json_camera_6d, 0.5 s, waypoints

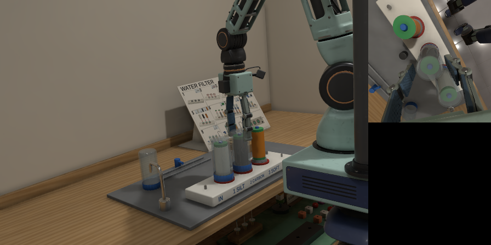R 168 28 1231, 11 97 23, 46 15 -87, 67. Base. Camera 1353, -11 -97 -22
{"arm": {"position": [0.168, 0.028, 1.231], "rotation": [0.881, -0.201, 0.428, 0.460, 0.152, -0.875], "gripper": 0.067}, "base": [0.000, 0.000, 0.000]}

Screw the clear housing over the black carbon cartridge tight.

{"arm": {"position": [0.168, 0.028, 1.231], "rotation": [-0.012, -0.230, 0.973, 0.994, -0.106, -0.013], "gripper": 0.067}, "base": [0.000, 0.000, 0.000]}
